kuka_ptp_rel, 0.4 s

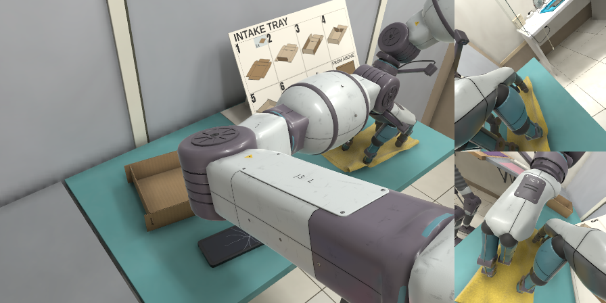R joints -42 120 25 97 -26 41 85, 586 -387 19, -10 1 -99, 14 99 -1, 73, tips 22 -6 153, 22 122 154, 9 54 93. L joints 93 0 -95 89 68 -48 -9, 516 -381 19, 9 -1 -100, 14 99 0, 65, tips 21 0 153, 21 -117 154, 9 -54 93. Torso joints 467. Base. Camera 164 459 710, 58 -50 -65, -66 -75 -1

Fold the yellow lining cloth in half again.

R: PTP_REL {A1 -0.09, A2 0.00, A3 0.05, A4 -0.09, A5 0.04, A6 0.05, A7 -0.07}
R: GRIP(73.0)
L: PTP_REL {A1 -0.02, A2 -0.05, A3 -0.01, A4 -0.09, A5 0.04, A6 0.01, A7 -0.05}
L: GRIP(37.4)
L: SET_thumb({thumb_x 0.0, thumb_y -23.9, thumb_z 0.3})
L: SET_index({index_x 1.0, index_y 20.0, index_z 1.0})
L: SET_middle({middle_x 0.0, middle_y 1.2, middle_z -3.8})
